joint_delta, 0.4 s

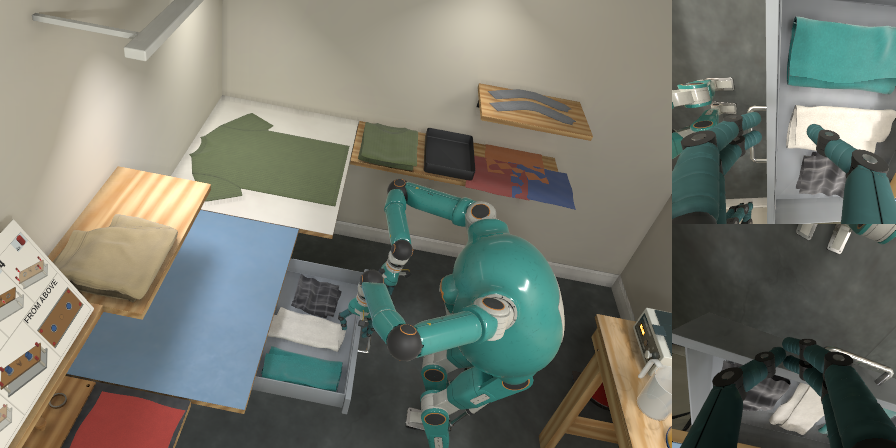R joints 96 50 -78 131 68 -87 -12, 379 -73 802, 17 1 -99, -40 91 -6, 0, tips 0 -7 145, 12 6 147, -12 6 147. L joints 113 69 -89 120 -90 75 76, 449 160 857, 7 0 -100, 100 0 7, 50, tips 0 34 145, 12 -33 147, -12 -33 147. Torso joints 404. Base. Camera 528 1424 2351, 3 -77 -64, -98 -14 13

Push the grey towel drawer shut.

R454481490505421484666500t500510496i500492496m500492497 L496534503515497499482499t500501500i500500500m500500500 B500500500
